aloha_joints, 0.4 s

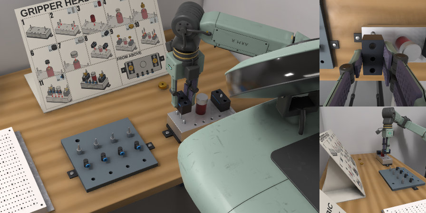R joints 75 109 -73 116 -65 96 46, 619 -82 122, 0 0 -100, -1 -100 0, 30. Torso joints 619. Base. Camera -271 483 1070, 64 -36 -68, -47 -88 3
[1.301, 1.901, -1.269, 2.028, -1.139, 1.680, 0.810, 0.25, 0.619, 0.000, 0.000, 0.000]

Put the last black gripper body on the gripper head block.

[1.302, 1.892, -1.283, 2.036, -1.153, 1.669, 0.811, 0.00, 0.619, 0.000, 0.000, 0.000]
